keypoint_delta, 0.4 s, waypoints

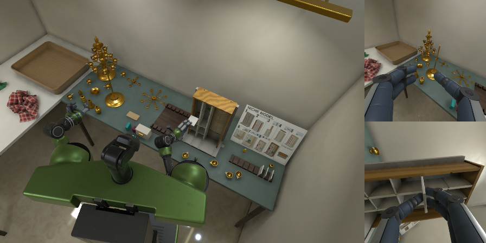R 120 1210 806, 68 -10 73, -7 -100 -6, 0, tips 0 -10 144, 12 6 146, -12 6 146. L -514 1054 797, -12 35 93, 99 0 13, 34, tips 0 26 145, 12 -25 147, -12 -25 146. Base. Camera 2276, 5 83 56, 100 -6 0

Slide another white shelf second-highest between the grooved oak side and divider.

R508500509500500499500500499t500520490i500482491m500483492 L500499500496502499505502501t500500500i500500500m500500500 B500500500
